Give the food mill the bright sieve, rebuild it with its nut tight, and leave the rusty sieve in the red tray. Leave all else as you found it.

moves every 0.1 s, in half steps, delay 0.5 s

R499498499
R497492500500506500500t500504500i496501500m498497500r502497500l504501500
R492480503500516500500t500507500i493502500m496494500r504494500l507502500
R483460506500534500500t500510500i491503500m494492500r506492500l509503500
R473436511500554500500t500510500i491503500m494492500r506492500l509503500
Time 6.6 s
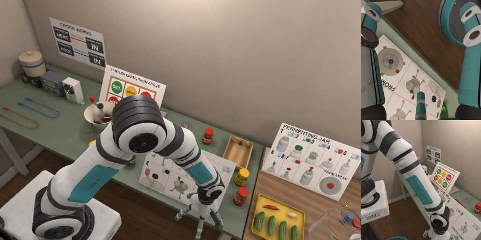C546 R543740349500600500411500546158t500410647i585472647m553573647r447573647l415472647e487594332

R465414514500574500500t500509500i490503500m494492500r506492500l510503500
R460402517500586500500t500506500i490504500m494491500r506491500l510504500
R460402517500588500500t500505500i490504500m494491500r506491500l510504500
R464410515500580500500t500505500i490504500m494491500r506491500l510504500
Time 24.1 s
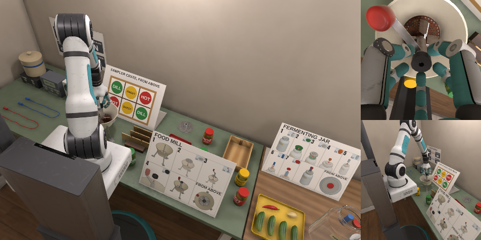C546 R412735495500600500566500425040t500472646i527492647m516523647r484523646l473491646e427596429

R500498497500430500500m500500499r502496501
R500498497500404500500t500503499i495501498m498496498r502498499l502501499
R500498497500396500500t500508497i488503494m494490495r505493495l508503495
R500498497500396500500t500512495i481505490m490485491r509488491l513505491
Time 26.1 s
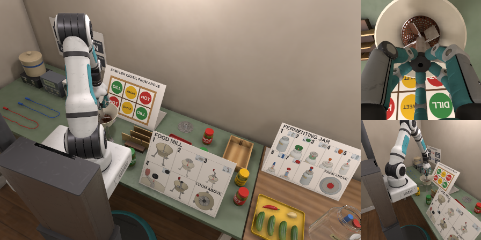C546 R412735495500600500479500598027t500478645i521495646m511518646r487517646l479492646e426595429

R503496495500396500500
R503496495500396500500
R502496496500396500500
R502496496500396500500
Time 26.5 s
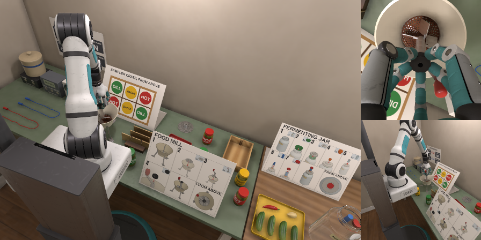C546 R412735495500600500416500554027t500478645i521495646m511518646r487517646l479493646e427595429

R502496496500396500500
R502496496500394500500
R503496498500394500500m492484491r510489493l513508493
R503496498500396500500
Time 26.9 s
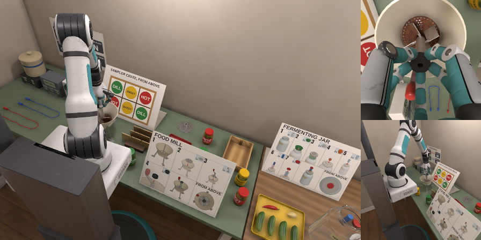C546 R412735495500600500402500479026t500478646i520495646m511517646r487517646l479493646e427595429

R502496496501410502500
R500496497501448502500
hold
R500496497500498500500t499508496i485501493m494487493r507492495l510506495
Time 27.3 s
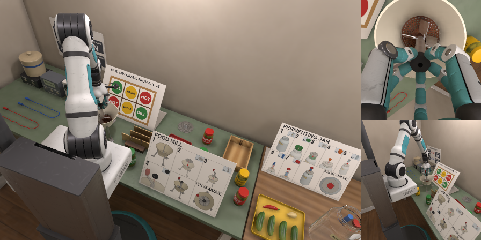C546 R412735495500600500445500416026t500478646i520495646m511517646r487517646l479493646e426595429

Rt499507497i487501494m494489494r506493496l508506496
Rt499507497
Rt499507497i488501494m495490494r505494496l507505496
Rt500503499i494501498m498495498r503497499l504502499
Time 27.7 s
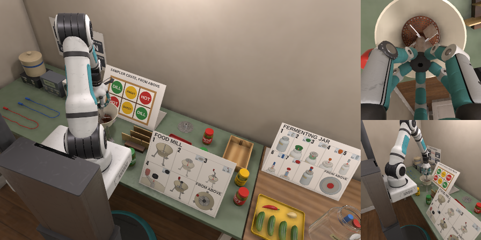C546 R412735495500600500494500400026t500478646i521495647m511517646r487517646l479493646e427595429

Rt500500499i499500500m500499500r500500499l501500500
Rt500499500i501500500m500501500r500501500l499500500
R503498498500502500500r500501499
R503498498500532500500t500499500i500500499m500500499r499501500l499500499
R500498497500574500500t500498500i501499500m501501500r499501500l498500500
R500498497500598500500t500496500i503499500m503503500r497503500l496499500
R500498497500604500500i503499500
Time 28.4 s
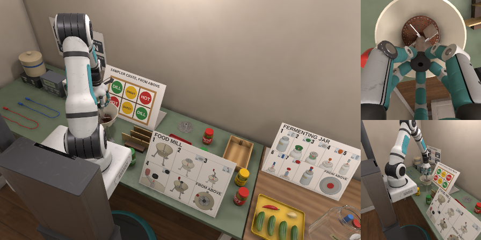C546 R412734495500600500495500400029t500476646i522494648m512518647r487518646l478492647e427595429

R503498498500604500500t500499500i503499500m502503500r498503500
R503498498500604500500i503498500m502503500
R500498497500604500500t500500501m502502500
R500498497500604500500t500499500r499501500l499500500
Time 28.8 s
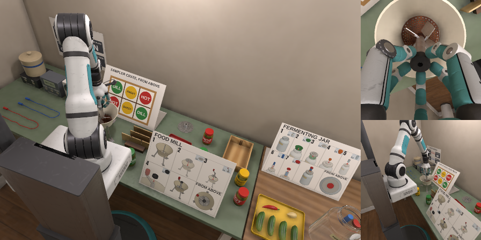C546 R412734495500600500460500409032t500474646i523493647m513519647r486519646l476492646e427595429

R500498497500604500500t500499500
R502498499501604502500
R502498499501604502500
R503498498500604500500
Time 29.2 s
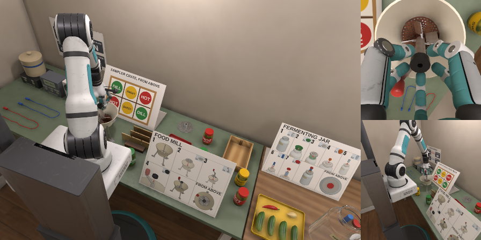C546 R412735495500600500407500464039t500472646i527492647m516523647r484522646l473491646e427595429

R502498496500604500500
R500498497500604500500
R500498497500604500500
R500498497500604500500
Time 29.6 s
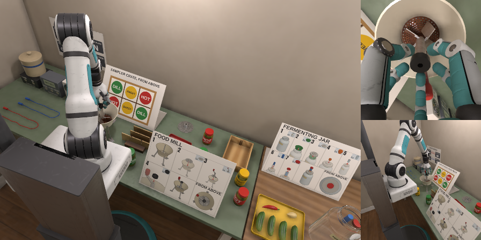C546 R412735495500600500408500540041t500471646i528491647m517523647r483523646l473491646e427595429

R500498497500604500500
R503498498500604500500
R503498498500604500500
R502496499501604502500
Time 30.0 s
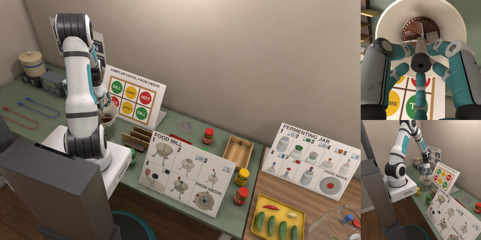C546 R412735495500600500463500593041t500471646i528491647m517523647r483523646l473491646e427595429

R500496497501604502500
R502498496500604500500
R502498496500604500500
R502498499500606500500
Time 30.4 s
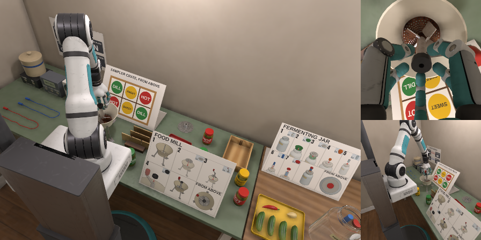C546 R412735495500600500539500592041t500471646i528491647m517523647r483523646l473491646e426595429

R502498499500606500500
R500498497500604500500
R500498497500604500500
R500498497500604500500t500503500i496501499m498497500r502498500l503501500
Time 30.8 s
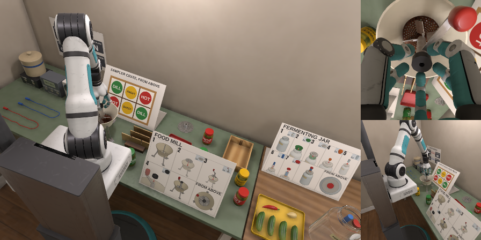C546 R412735495500600500593500538041t500471646i528491647m517523647r483523646l473491646e427595429

R502498499502604499500t500504500i494502499m497496500r503497500l504501500
R502498499502588499500t500504500m497496500l504501500
R502498496500548500500t500504500i495501500m497496500r503497500l505501500
R502498496t500504500i496501500m497496500r502497500l505501500
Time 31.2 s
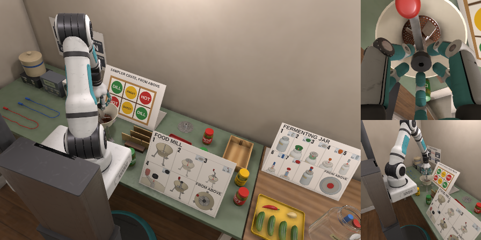C546 R412734495500600500592500461041t500471646i528491647m517523647r483523646l473491646e427595429

Rt500504500i501500500m497496500r502496500l505502500
R500498497500482500500t500499500m500499500r502496501l500500499
R500498497501442502500t500501499i498501499m499498499r500499500l502501499
R502498496501410502500t500506497i491503496m495493496r503496497l507503496
